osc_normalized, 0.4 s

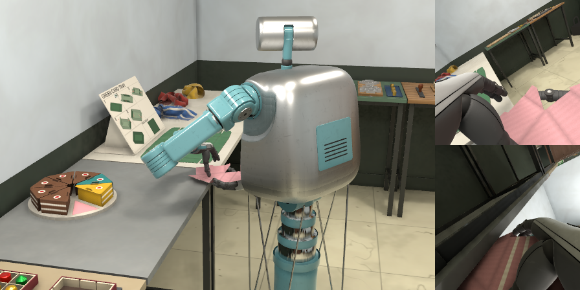R 319 93 817, 83 45 34, -47 88 -3, 96, tips 17 -28 114, 21 121 115, 5 122 115. L 386 77 828, -9 -32 -94, -52 82 -23, 96, tips 16 7 123, 21 -106 124, 5 -107 126. Base. Camera -1181 1403 1598, 72 -62 -31, -65 -76 0

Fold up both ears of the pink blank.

[0.097, 0.051, 0.041, 0.079, 0.044, 0.028, -1.00, -0.009, 0.005, -0.001, 0.000, 0.000, 0.000, 0.000, 0.000, 0.000, 0.000, 0.002, 0.003, 0.000, 0.000, 0.000, -1.00, 0.000, 0.000, 0.000, 0.000, 0.000, 0.000, 0.000, 0.000, 0.000, 0.000, 0.000, 0.000]
